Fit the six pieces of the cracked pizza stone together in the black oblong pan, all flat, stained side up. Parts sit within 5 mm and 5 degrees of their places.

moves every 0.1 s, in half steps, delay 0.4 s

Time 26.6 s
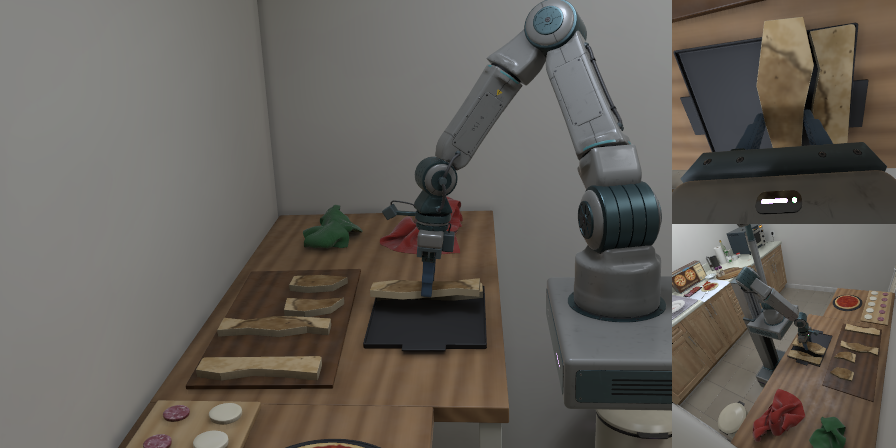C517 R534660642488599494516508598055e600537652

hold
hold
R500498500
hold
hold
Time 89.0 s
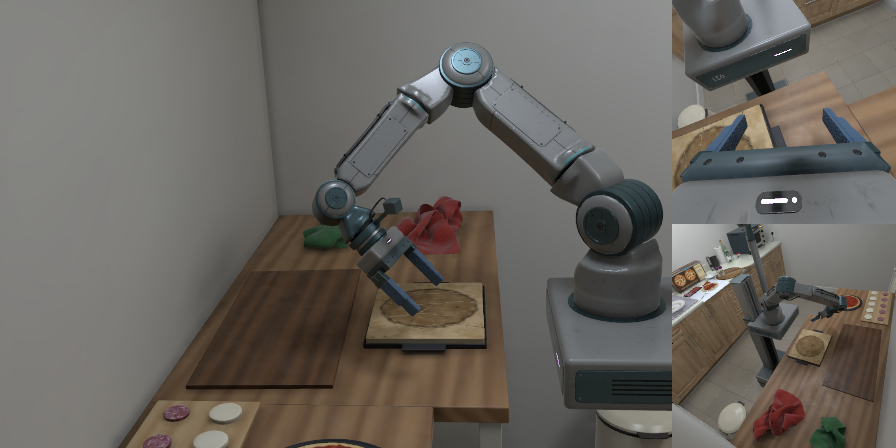C517 R528638587565570472456505411110e555554643

R499494496
hold
R500500500
hold
hold
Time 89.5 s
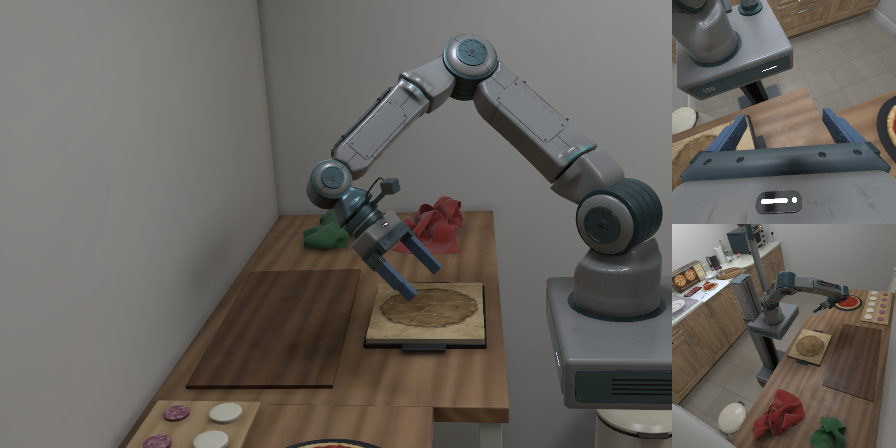C517 R527629577564570468455500411110e556549638

hold
hold
hold
hold
hold
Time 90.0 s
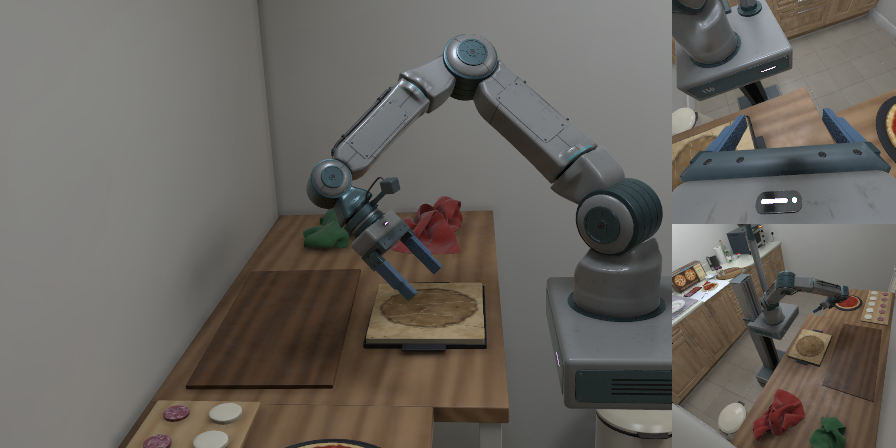C517 R527629577564570468455500411110e556549638

hold
hold
hold
hold
hold
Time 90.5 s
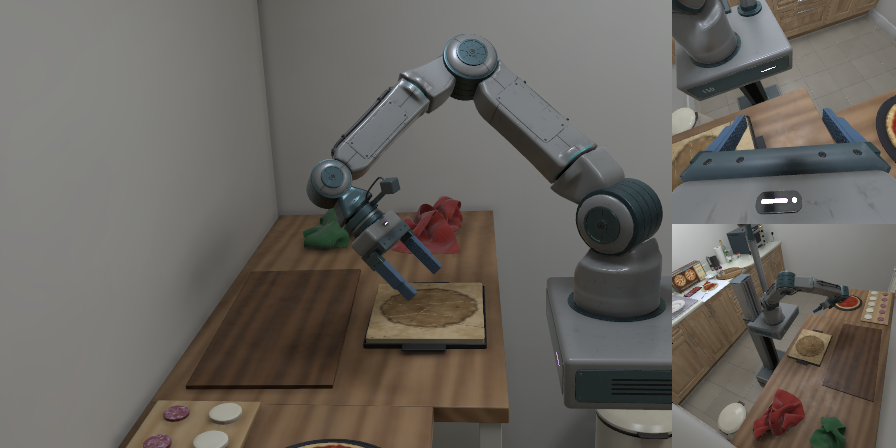C517 R527629577564570468455500411110e556549639

done
